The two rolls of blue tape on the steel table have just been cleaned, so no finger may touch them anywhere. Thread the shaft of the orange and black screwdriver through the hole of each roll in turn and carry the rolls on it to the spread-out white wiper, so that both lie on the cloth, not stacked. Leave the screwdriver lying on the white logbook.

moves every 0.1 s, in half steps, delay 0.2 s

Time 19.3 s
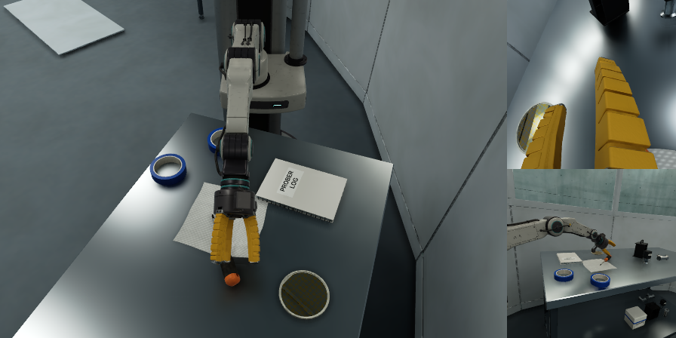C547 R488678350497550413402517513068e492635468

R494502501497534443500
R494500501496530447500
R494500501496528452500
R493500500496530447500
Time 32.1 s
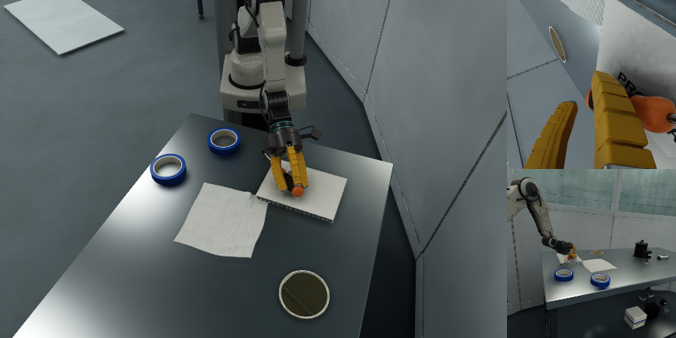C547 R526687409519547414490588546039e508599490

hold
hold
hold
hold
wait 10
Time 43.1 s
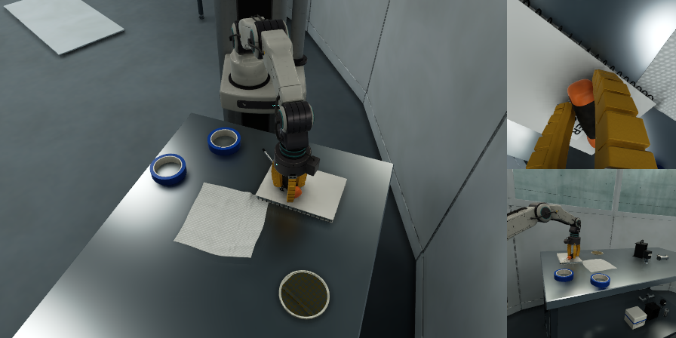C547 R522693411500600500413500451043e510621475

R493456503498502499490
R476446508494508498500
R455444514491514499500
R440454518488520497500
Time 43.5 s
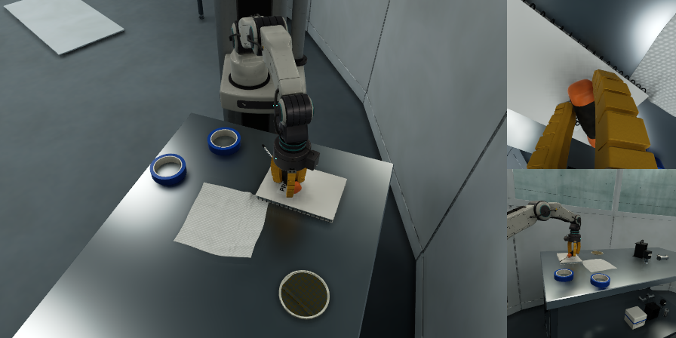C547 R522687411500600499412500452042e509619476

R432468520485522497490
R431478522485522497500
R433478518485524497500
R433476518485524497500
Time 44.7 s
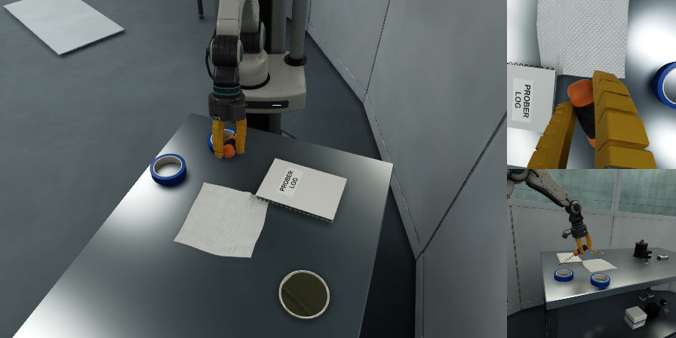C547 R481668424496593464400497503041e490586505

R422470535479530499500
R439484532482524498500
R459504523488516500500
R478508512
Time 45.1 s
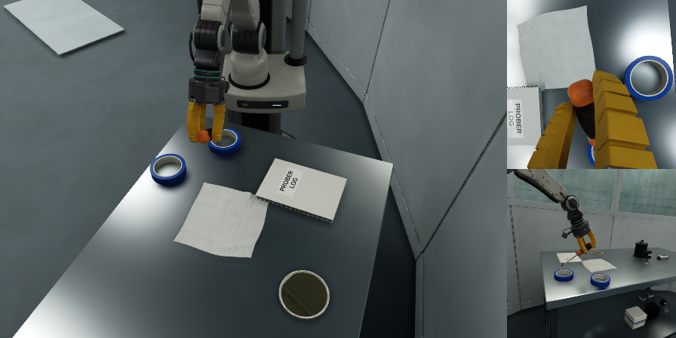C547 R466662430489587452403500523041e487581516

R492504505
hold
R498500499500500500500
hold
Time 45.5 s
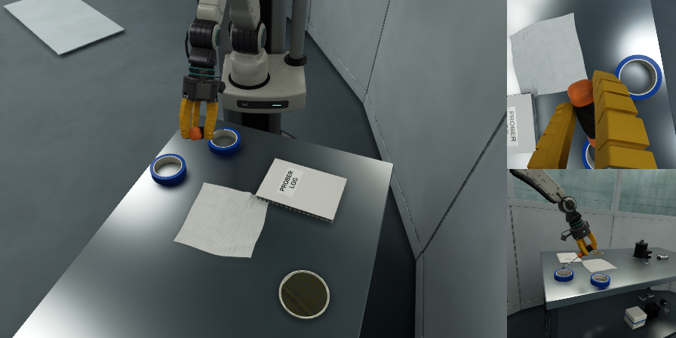C547 R463663432486585450404501528041e486580519

R502502501
R511518502502492504500
R519534508505482508500
R521540523506480509500
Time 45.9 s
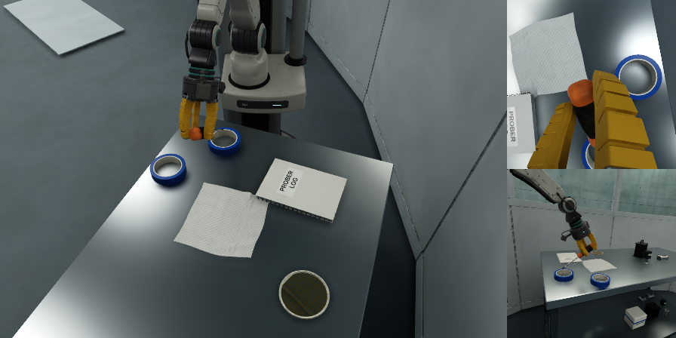C547 R463664432486585449404501527041e486580519

R517534540505484508500
R508518558
R498504568502498504500
R495498573
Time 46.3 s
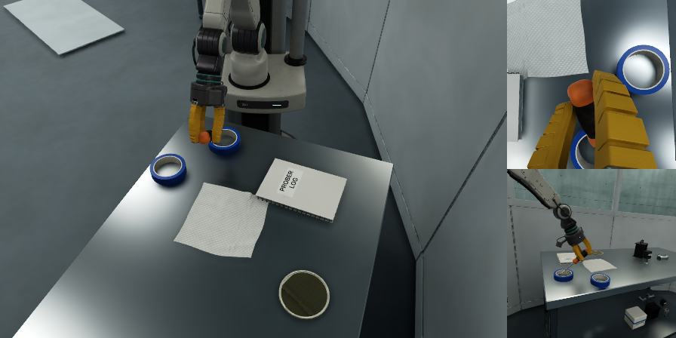C547 R467671438487586450401494515041e487580519

R493500569501502503500
R492500559502502501500
R494500546
R501504532
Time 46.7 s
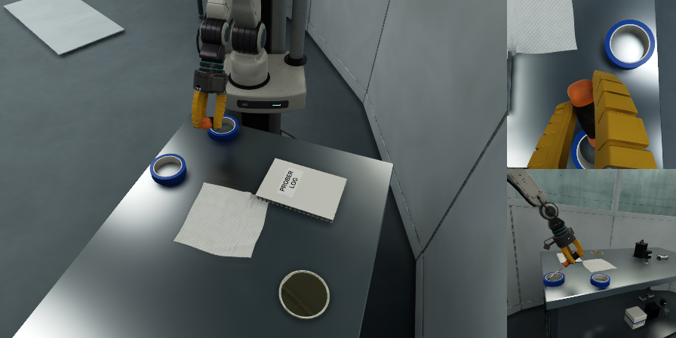C547 R466671453485586450402492516041e489576530

R508508520
R511514509
R508524503
R506534506506500499500
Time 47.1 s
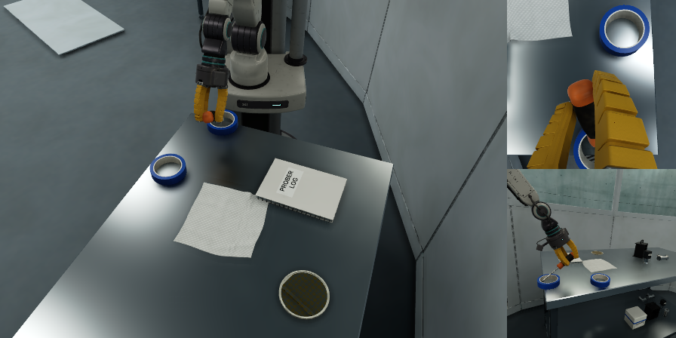C547 R467672459485586451402492516041e490575535

R505538515509500497500
R505538522515500495500
R505536522520498494500
R502526508529498493500
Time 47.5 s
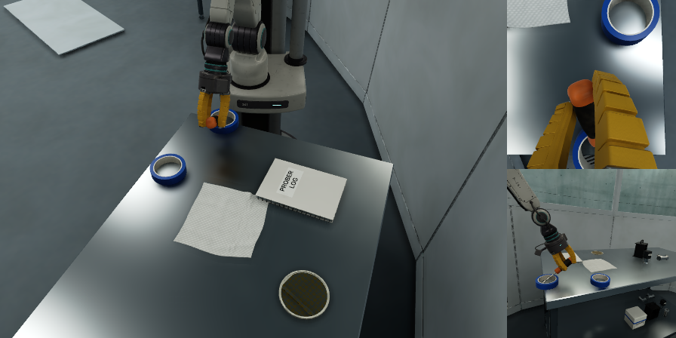C547 R468680462486588455401493515041e489576531

R497514493535498490500
R497504486538498489500
R497500486537498488490
R496496481535500490490
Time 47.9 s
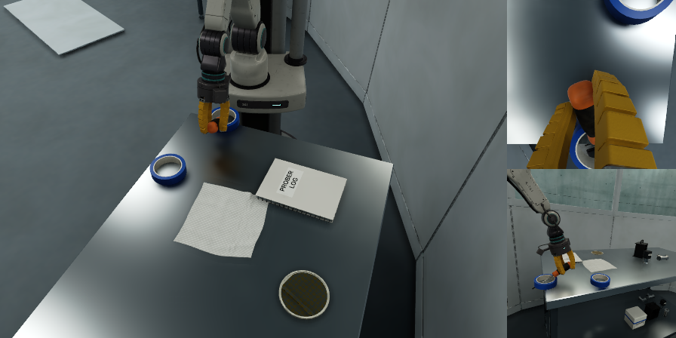C547 R468684463493597475401496512040e487578524

R494496477534500489490
R495492478527500491490
R496490481520500494500
R497486486512500496490
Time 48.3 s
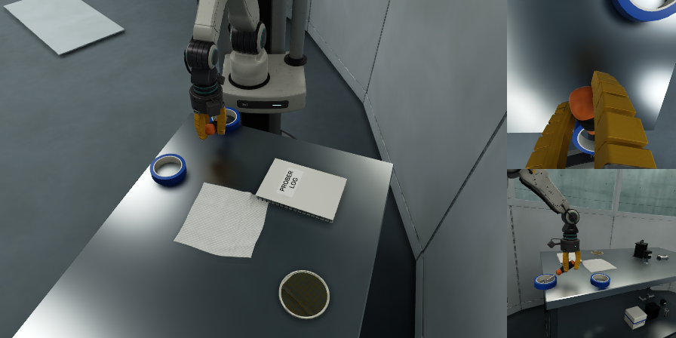C547 R468684458500600501401500512038e483583511

R498484492507500497490
R498480496503500499490
R498478496
R497464493
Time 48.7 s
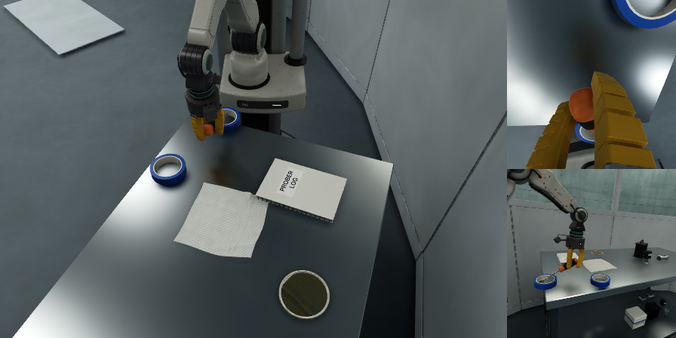C547 R467680456503600509401502512037e482587506

R498454492497500501500
R498452492494500501500
R498458492
R497474493
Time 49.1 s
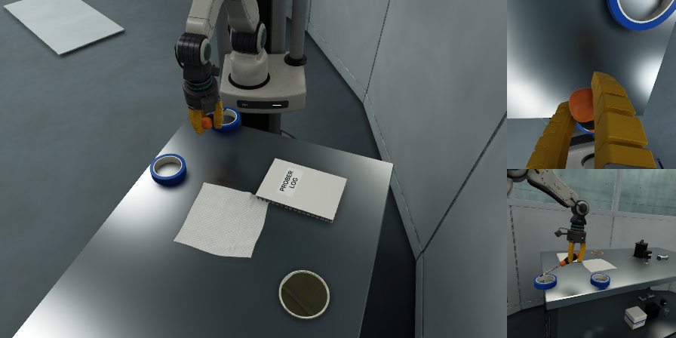C547 R467673454502600507401501512037e482586508

R498492496500500500500
hold
R499500502
R500500500500498500500
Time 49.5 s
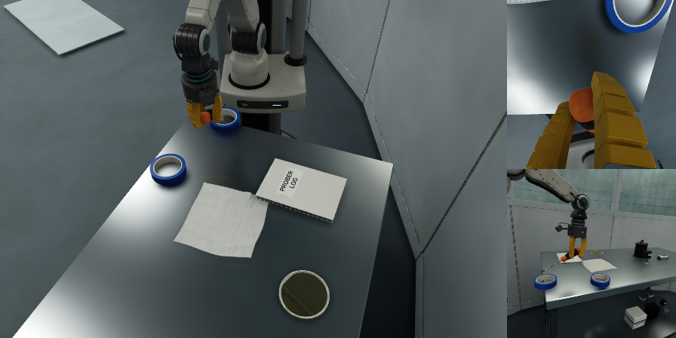C547 R467668453502600506401501512037e483585509

R507500493498486499500
R517502485498474499500
R525502476498460499500
R529502471497450498500
R531504468497446498500
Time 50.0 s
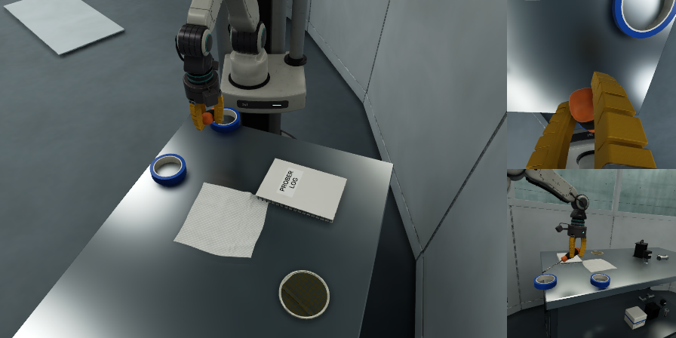C547 R468668452501600505400501502037e484585509

R531508468497446498500
R531512470497446498500
R531514470496446499500
R530518469496446499500
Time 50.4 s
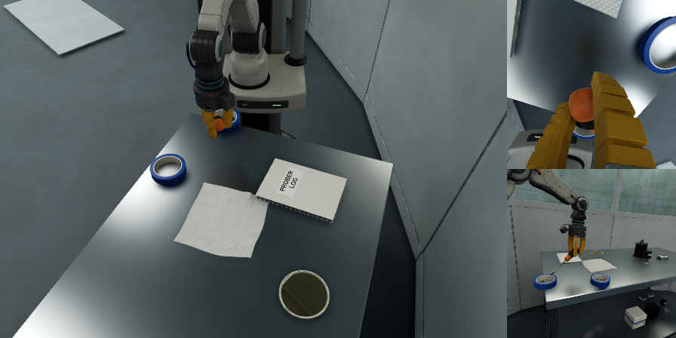C547 R475669445501600504407502464037e486587505

R530524469498448499500
R529528471498450499500
R526534474497456501500
R515540484497474501500
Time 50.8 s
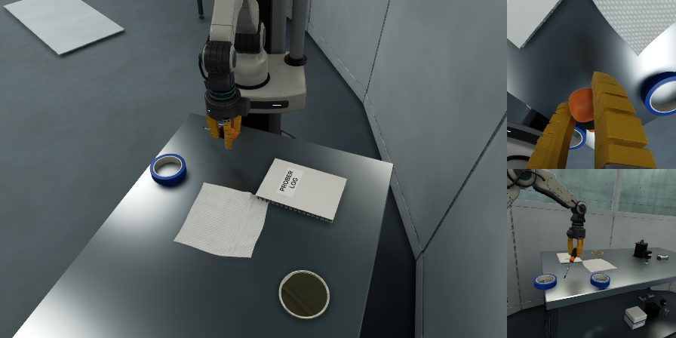C547 R482673439500600502428501430037e489590500

R505544496
R499548502
R499548502498500499500
R497550501498500499490
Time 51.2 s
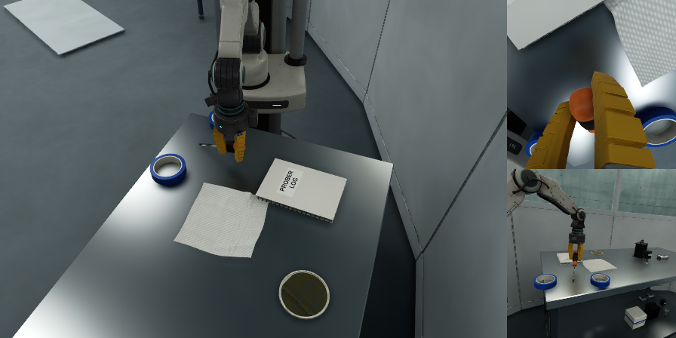C547 R486682435500600501445501417037e490594495

R497546501497500501490
R498538499497500501490
R498526499
R498514499
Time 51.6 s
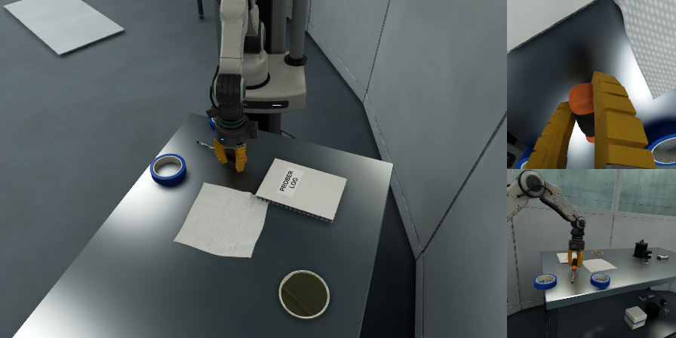C547 R486692435500600501445501417038e490597491

hold
R499500502
hold
hold
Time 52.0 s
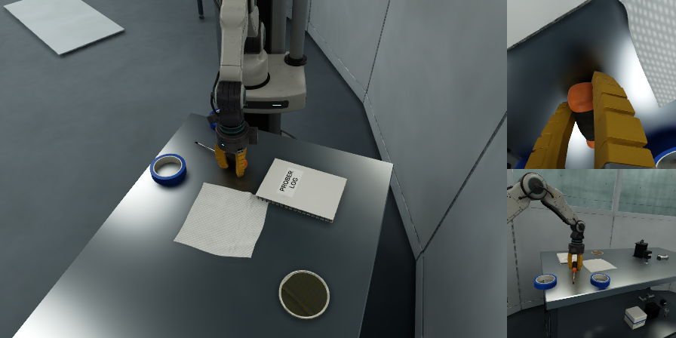C547 R486696435500600501445500417037e490598490

hold
R498500499500500500524
hold
hold
hold
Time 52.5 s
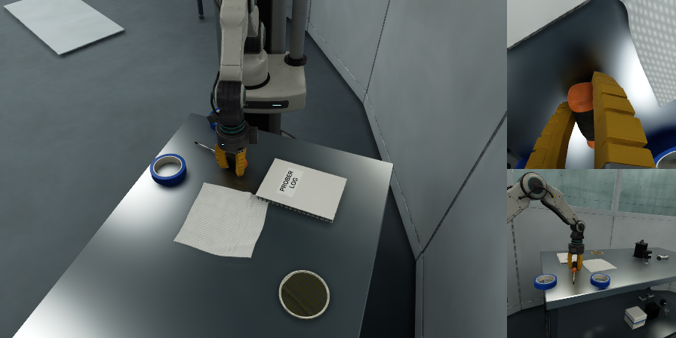C547 R486696435500600500445500417036e490598490

hold
hold
hold
hold
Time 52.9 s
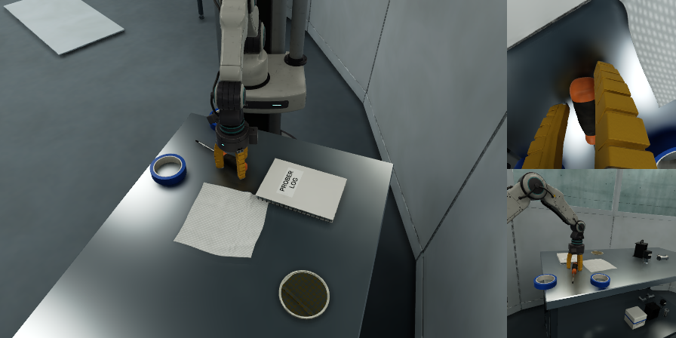C547 R486696435500600500445500417062e490598490

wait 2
R496500502500502500500
R491500503500508500500
R488500504500510500500
R489502502500510500500
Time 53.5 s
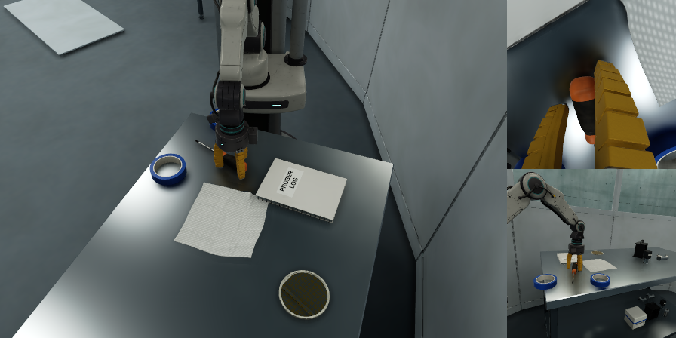C547 R485696435500600500444500417062e490598490

R492502502500508500500
hold
hold
hold
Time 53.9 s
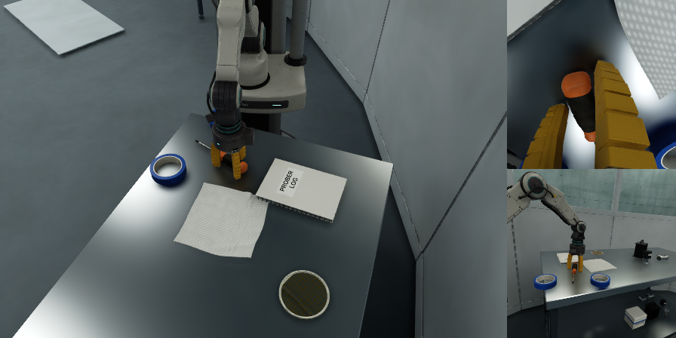C547 R483696436500600500438500421062e489598490

R500498500500500500460
R499498502500500500460
R499500502500500500460
hold
R498500499500500500460
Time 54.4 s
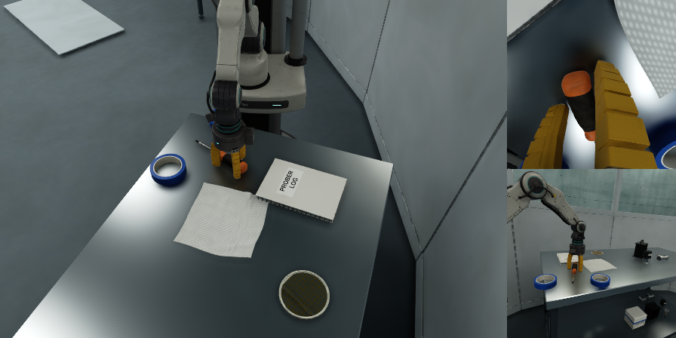C547 R483696436500600500438500421061e489598491

R498500499500500500460
R500500500500500500460
R500500500500500500490
R500500500500500500490
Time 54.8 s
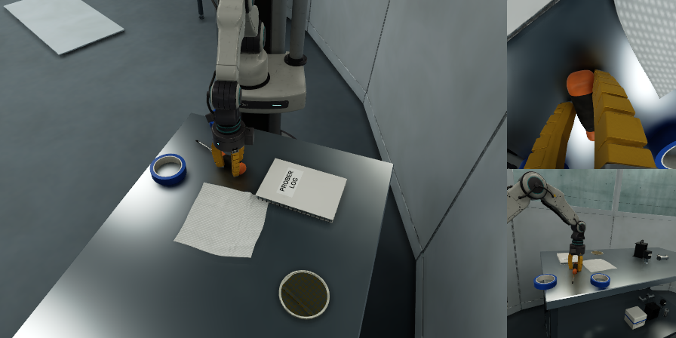C547 R483696436500600500438500421040e489598491

R500500500500500500490
R498488499500500500490
R498468499498500499490
R494448494493502500500
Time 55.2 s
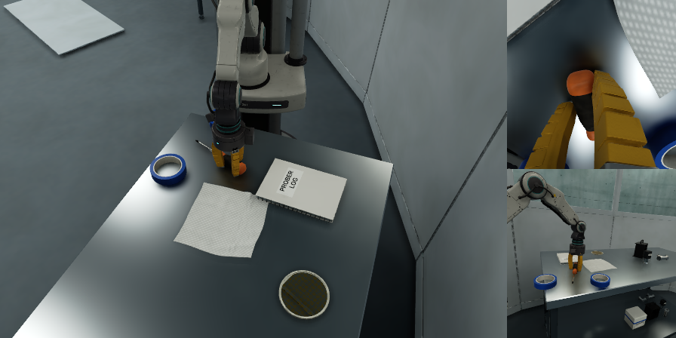C547 R483696436500600500438500421039e489598491

R487438484484504502500
R478442471475506502500
R473452461463508505500
R468460458459508504500
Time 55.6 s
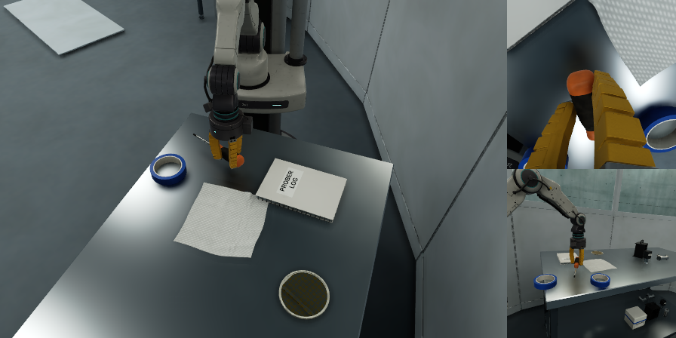C547 R482685433499600492437493423038e489594495

R465460458458508506500
R464460460458508506500
R465460463458508506500
R464460467458508506500
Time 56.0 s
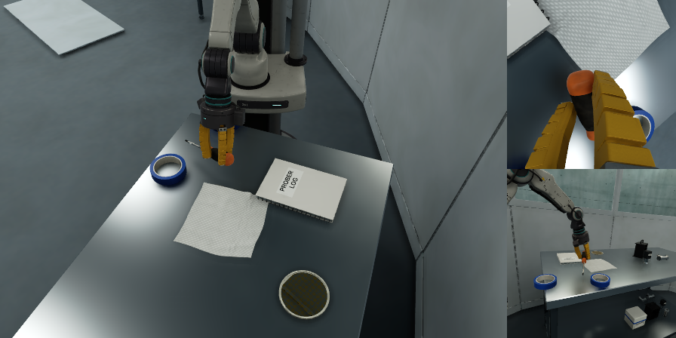C547 R475676424494593463433469432038e488588503

R462460470457510508500
R462460475455510506500
R461460479457508508500
R465470484461508508500
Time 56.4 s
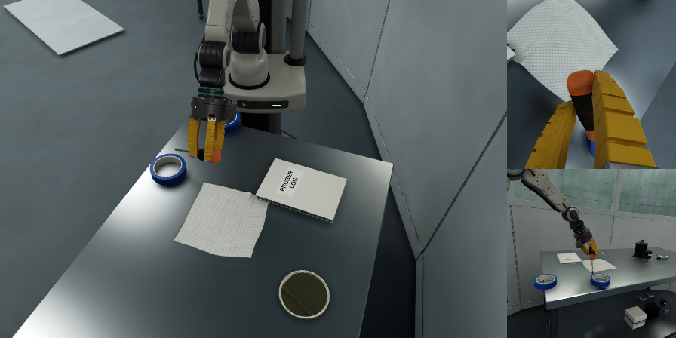C547 R468668417487576437431447450038e487584509

R473488490468506505500
R483500496479504503500
R491502499
hold
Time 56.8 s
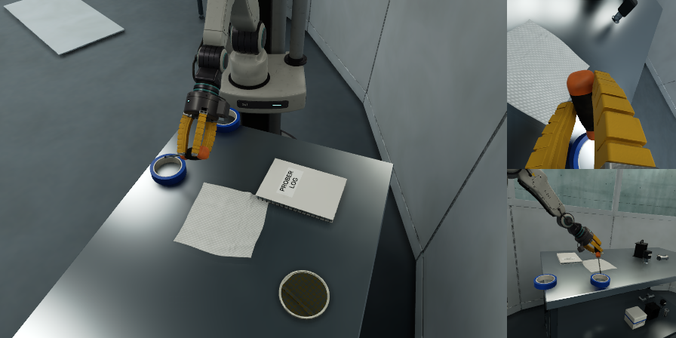C547 R462663414481557420432434469038e485583511

hold
hold
hold
R491518503499502502500
R480536508499504502500
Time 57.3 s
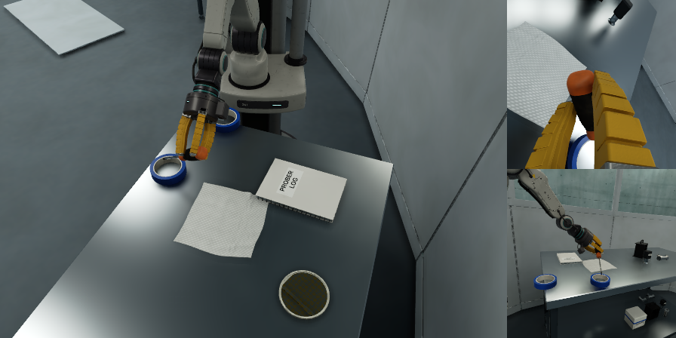C547 R462663414480555419432433471038e485584510

R464542515499506502500
R450534518499510502500
R438520522499512502500
R434506524499514502500
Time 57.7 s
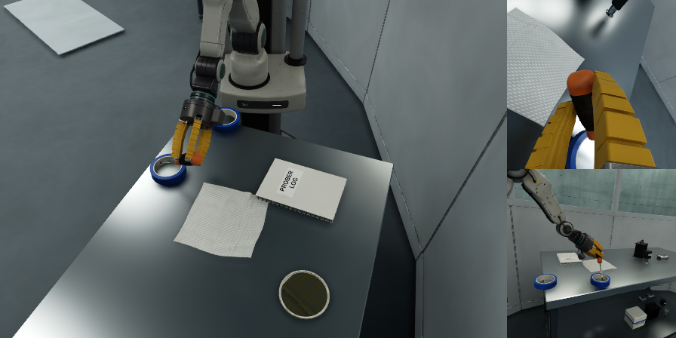C547 R456670416477554419432432474038e483586507

R442498522499512502500
R456500516499510502500
R472510513
R488520511
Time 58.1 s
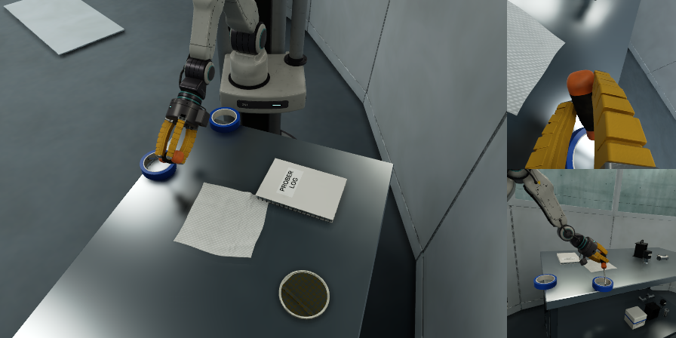C547 R445671420470553421430431481038e478587507

R497526512
R498530513501500503500
R491534518502500504500
R480534523505500508500
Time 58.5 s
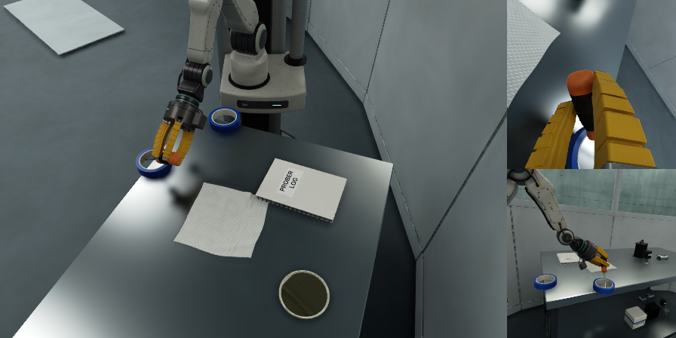C547 R442676423468553422430431482038e476588506

R485528523509494515500
R496522521510488521500
R508512517512482525500
R517504514514480526500
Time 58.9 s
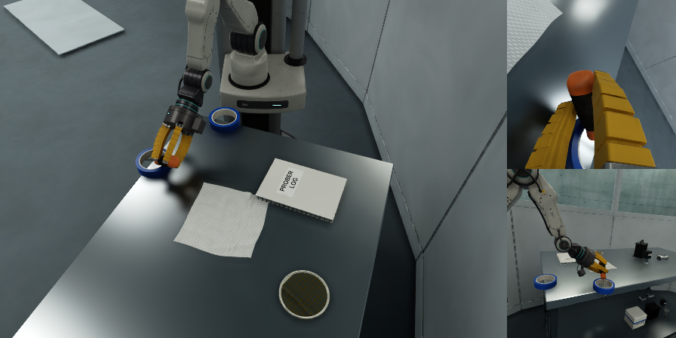C547 R440682427466553423437426477038e474591503

R520498513513478528500
R520496513513476528500
R521494511512476529500
R522494510512476529500
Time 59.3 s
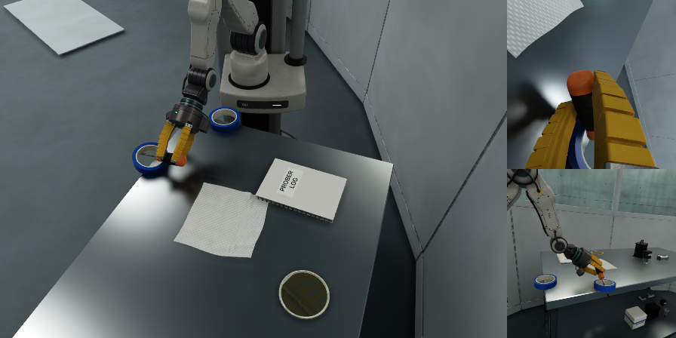C547 R444683430467554423457418461038e474590503

R523494508510476528500
R522494507509478527500
R517492504506482520500
R512488500505488515500
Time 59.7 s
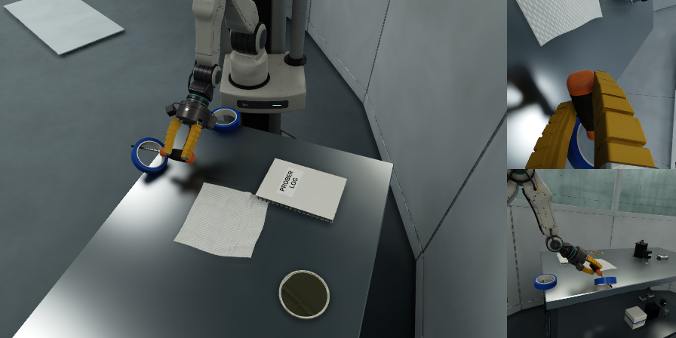C547 R449682432469553421483415449038e477589505

R507484500502492508500
R504482501501496506500
R500480500
R498478499
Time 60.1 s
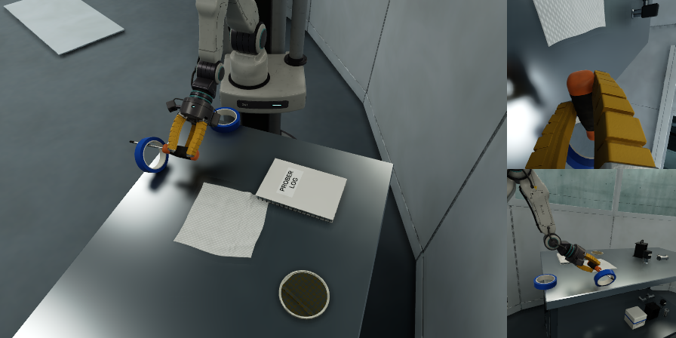C547 R451679433470552420496416446038e478587507

R499474497
R502472497498500499500
R501482498
hold
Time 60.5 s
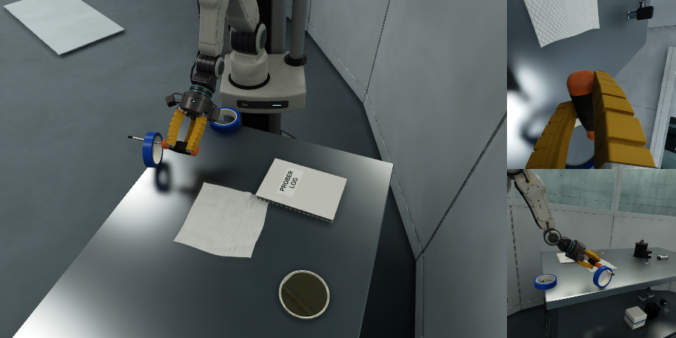C547 R451674432470552420496416446038e480585510

hold
hold
hold
hold
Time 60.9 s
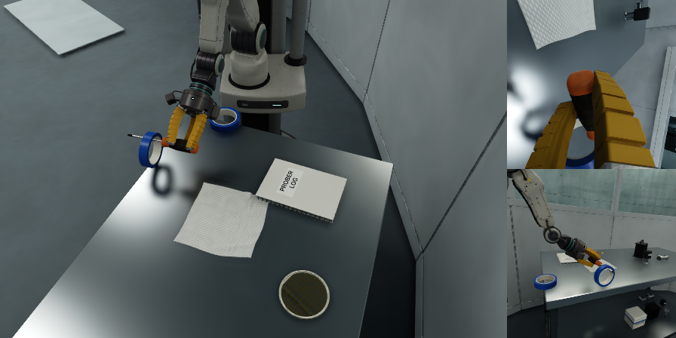C547 R452673432471552420496415447038e481584512

R497502501
hold
hold
hold
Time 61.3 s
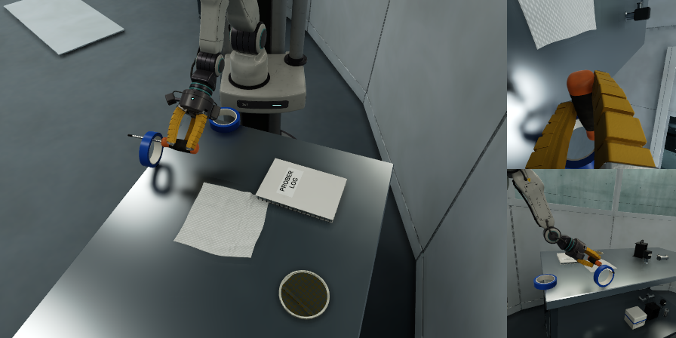C547 R452673432471552420496415447038e481584512

R500480500
R506464499
R530460491502492501500
R557470482502486501500
R576480475500482500500
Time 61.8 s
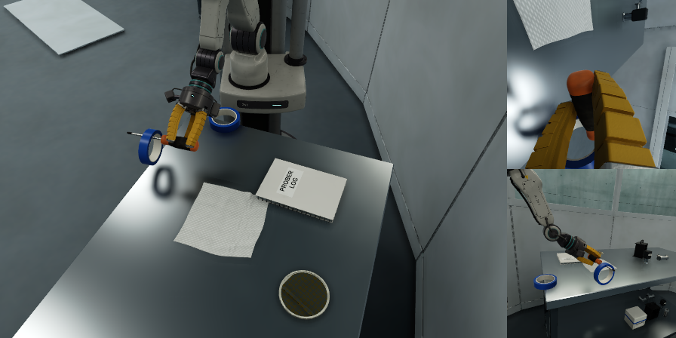C547 R452670432471552420496415447038e482582515

R586490475500480500500
R582496477501482498500
R574498479501484498500
R566498479500484500500
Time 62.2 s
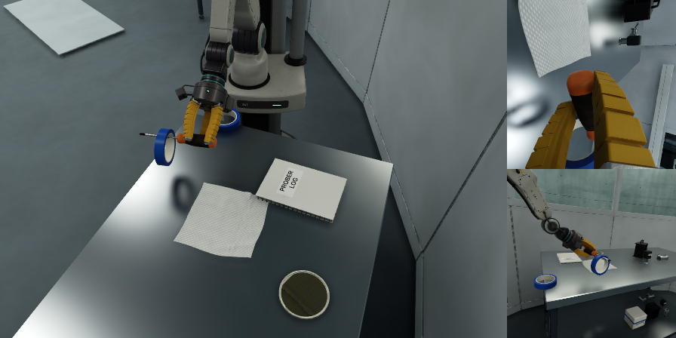C547 R467665428481552417503416446038e487580518

R564498479500486500500
R566498479500486500500
R570498477499486497500
R566496476499486497500
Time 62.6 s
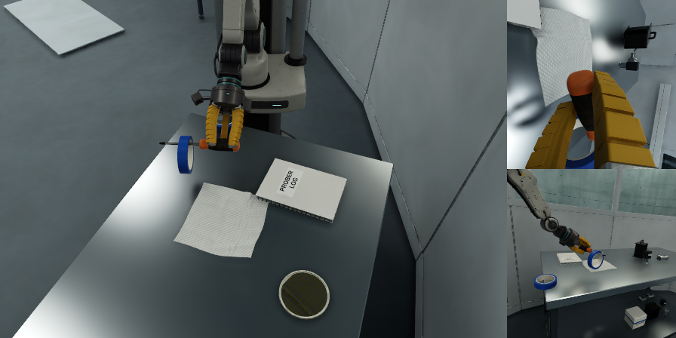C547 R481665424491553416508416446038e491581516

R559498479499488497500
R563500477501488496500
R571502475501488496500
R574504472502488494500
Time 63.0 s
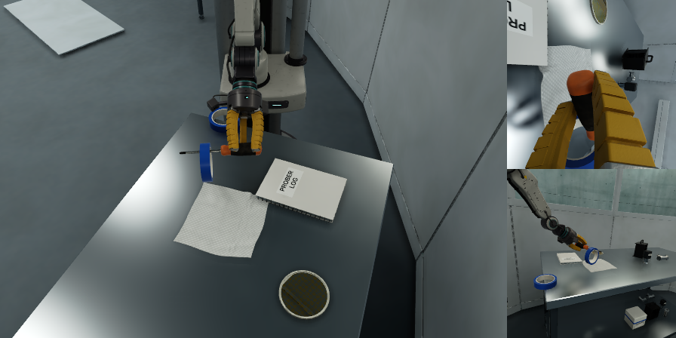C547 R495664419500553415512416447038e495582514

R571510472502490494500
R558516473500494493500
R542524480501498491500
R520528487501502491500
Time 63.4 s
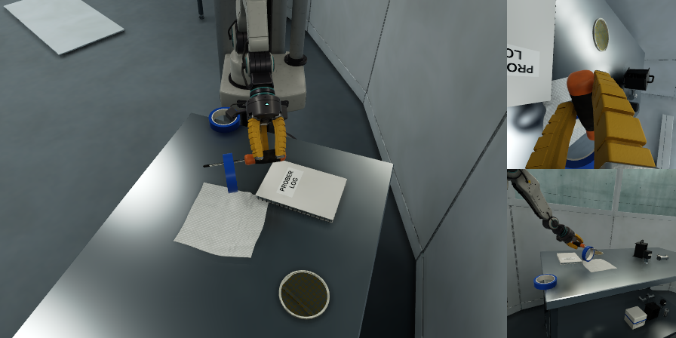C547 R510666413509554416512416447038e499584509

R503528492500504493500
R493522493501506491500
R488514490500510488500
R478496483502516482500
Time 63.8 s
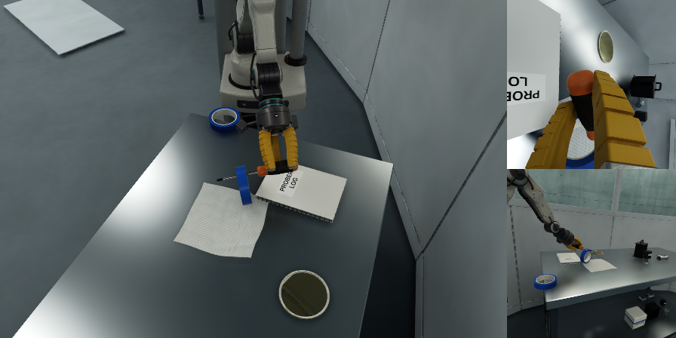C547 R516671409513554417506416447038e502588503

R468480479502522475500
R460472476501526472500
R453476477500526474500
R445488478499524480500
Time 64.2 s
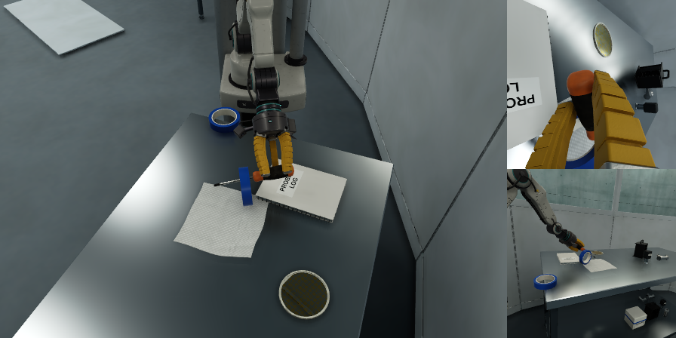C547 R512671406510553416489417446038e501589501

R441500481498520484500
R446516484499516490500
R457526486499512494500
R475532486499508494500
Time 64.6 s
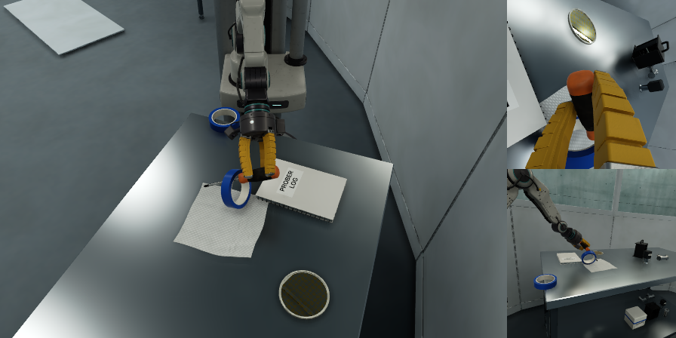C547 R502669401504552415467420450038e497590500

R493532488497506493500
R512524493499502494500
R523514498501498496500
R529506503501496498500
